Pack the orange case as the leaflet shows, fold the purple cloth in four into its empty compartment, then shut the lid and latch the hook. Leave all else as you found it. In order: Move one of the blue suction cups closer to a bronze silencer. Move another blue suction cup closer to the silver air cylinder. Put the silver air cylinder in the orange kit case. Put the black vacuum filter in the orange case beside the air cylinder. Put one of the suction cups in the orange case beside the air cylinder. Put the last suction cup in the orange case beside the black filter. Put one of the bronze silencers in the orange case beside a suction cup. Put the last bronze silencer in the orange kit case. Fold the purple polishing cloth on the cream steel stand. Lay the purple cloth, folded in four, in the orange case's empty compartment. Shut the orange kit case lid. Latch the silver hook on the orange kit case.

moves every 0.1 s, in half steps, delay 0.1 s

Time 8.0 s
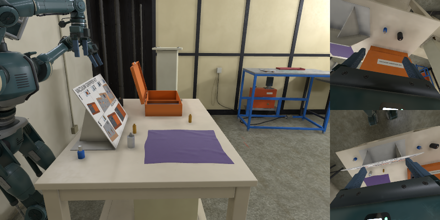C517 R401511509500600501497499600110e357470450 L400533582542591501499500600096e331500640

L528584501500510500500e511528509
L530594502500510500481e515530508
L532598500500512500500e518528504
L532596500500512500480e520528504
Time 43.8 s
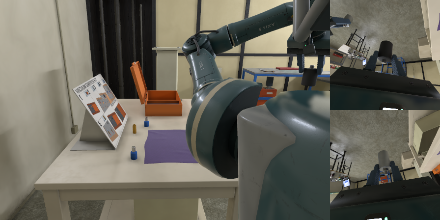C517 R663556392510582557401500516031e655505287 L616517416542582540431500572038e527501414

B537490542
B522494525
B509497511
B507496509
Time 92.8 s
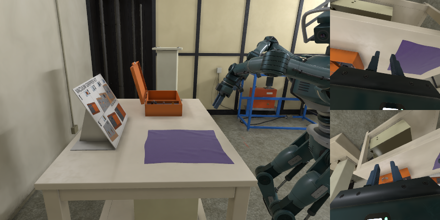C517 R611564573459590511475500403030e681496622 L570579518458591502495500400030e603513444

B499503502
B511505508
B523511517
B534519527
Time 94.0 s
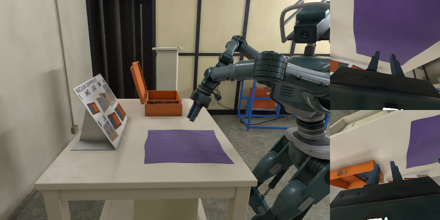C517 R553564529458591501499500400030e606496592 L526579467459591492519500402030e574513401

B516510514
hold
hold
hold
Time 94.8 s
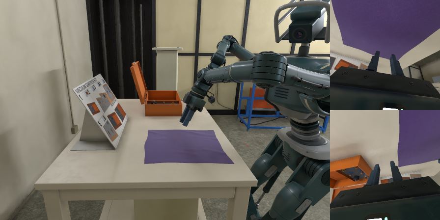C517 R545564522458591499502500400030e599496588 L521579459459591491522500402030e572513396

R503504490 L488502501500502500503
R505508476500500498504 L470506502500504502509
R509516455500500496500 L441512503500510502500
R513524437501500494509 L417516504500514504508
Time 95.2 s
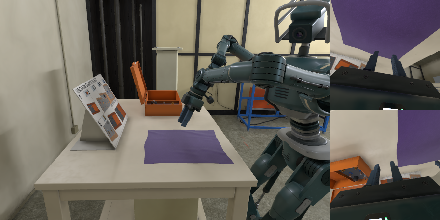C517 R546565519458591499502500400034e595494584 L517580459458590491520500402039e571515398

R519530422501502492500 L401520506500516504500
R521532412499502492504e444484413 L394520508500518504506
R521534408499500494500e447490405 L396520508499518506500
R523534408499500494504e451498406 L405518507499516506500
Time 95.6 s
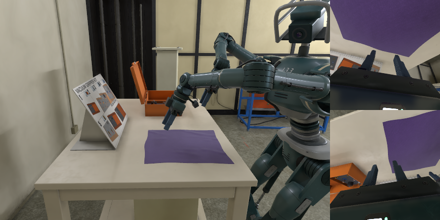C517 R550571502463593500501500400043e583491567 L496584461456589496508500400053e567522407

R523534408499500492500e457506404 L431514506500512504500
R521532408499500492505 L455508503500508502500
R521532406499500492500 L480502502502504502500
R523532408499502492503 L492500501502500502503
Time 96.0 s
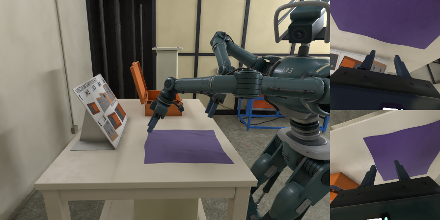C517 R553578485468595500501500400052e576493551 L483586462454589499501499400053e566527415

R522532416499502494500 L500498500500500502500
R519526428501500494500 L500500500
R512518449
R506510468498500498500
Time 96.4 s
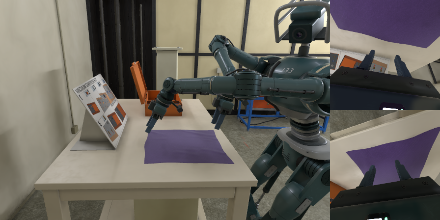C517 R558584467473596501500501400055e571498533 L482586462453588500500500400056e566527415

R504506486
hold
R500500500
hold
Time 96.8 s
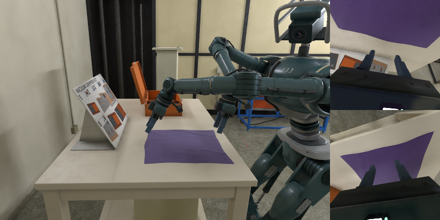C517 R559586463474597500500500400055e570500529 L482586462453588500500500400056e566527415

R498502500 L500502500
R498512500 L500512502
R496526502 L500526502
R494546501e494518485 L500548504
R492562499 L499564506500502500500
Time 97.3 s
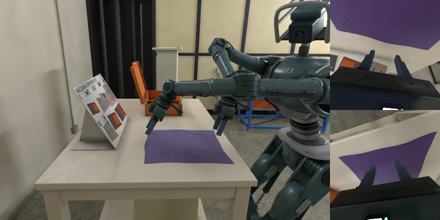C517 R558591463474597500500500400055e569502528 L482592462453588500500500400056e566530416

R494558499 L500560504
R496546500500502500500 L498546500
R498532500 L500532502
R500524500500500500460 L500524502500500500460
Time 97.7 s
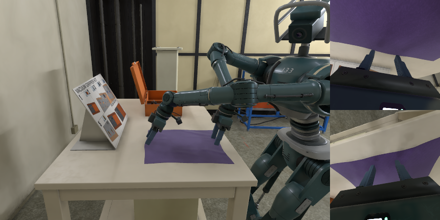C517 R557601462474597500499500400055e568508525 L482602463453588500499500400056e566536418

R500516500500500500460 L500516500500500500460
R500510500500500500460 L500510500500500500460
R500508502500500500490 L500506500500500500490
R500508502500500500490 L500506500500500498490
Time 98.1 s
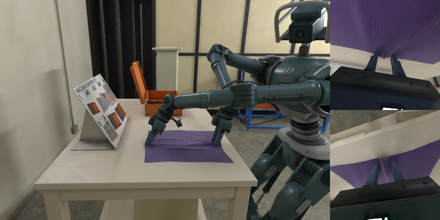C517 R557603462474596500499500400026e567509524 L482604463452588500499500400031e566537418

R500508502502500498490 L500506498500500498490
R500508502502500498490 L500506498500500500490
R500508502500500500490 L498506498500500500490
R500508502500500500491 L498506500500500498490
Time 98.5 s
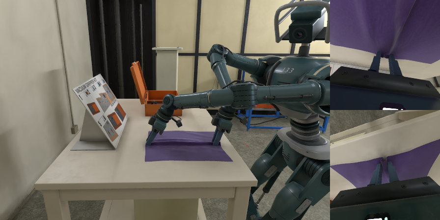C517 R557603462474596500499500400016e567509524 L482604463452588500499500400021e566537418

R500508502500500498492 L500506500500500498490
R500508502500500498495 L500506500500500500493
R500508502500500500495 L500506498500500500494
R500508502502500500495
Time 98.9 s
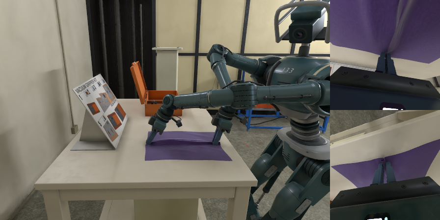C517 R557603462474597500499499400009e567509525 L482604463452588500499500400002e566537418

hold
hold
R500494502 L498492498
R502478500 L500476496
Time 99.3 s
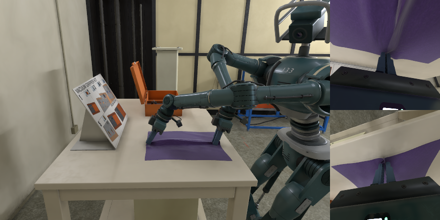C517 R557602462474596500499500400007e567509524 L482603463453588500499500400002e566537418

R502448496500498498500 L501444490500498500500
R507422489500496500500 L508420481500496500500
R513412479500492500500 L512408463500492500500
R517412472500490500500 L518412448500490500500
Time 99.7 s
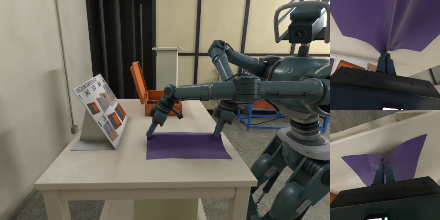C517 R558588460474597499502500400006e570502527 L484589459453588499502500400002e566528411

R518414466500488500500e521458492 L522414434500488500500
R521416462500488500500 L525416428500488498500
R525424457500486500500 L528422421500486498500
R526432453500484500500 L532430413500484500500
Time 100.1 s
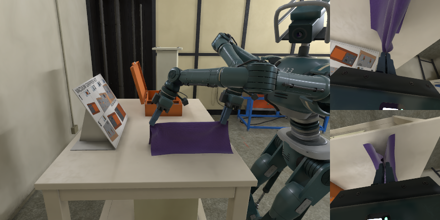C517 R562572454474597497510500400006e573495526 L488573446453588495510500400002e569519401

R526444451500482500500 L535442407500482500500
R526454451500484500500 L535454407500484500500
R521468460500488500500 L527468429500488500500
R513480473500492498500 L518480454500492500500
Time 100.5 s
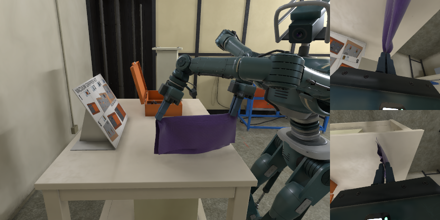C517 R568560442474597494522500402006e577491518 L495561426454588490522500402002e578511383

R505490489 L507492479
R502498498500498500500 L501498492
L500500500498498498500
hold
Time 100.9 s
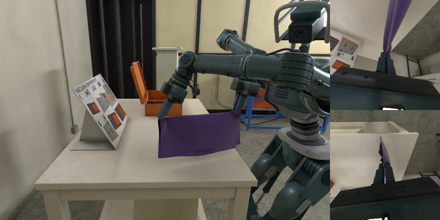C517 R568559441475597494524500403006e577491517 L496560423454588489524500403002e580511381

L500500502500500500500
hold
hold
R500502502 L498502500
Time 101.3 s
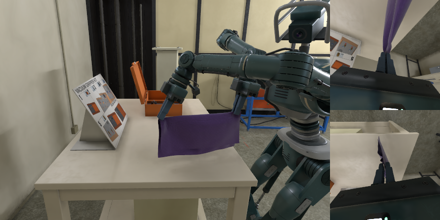C517 R568559441475597494524500403006e577491517 L496560423454588488524500403002e579511381

R497508508 L497510506e497496506
R494518515 L496520516
R493534529 L492532531
R489544543 L489544545
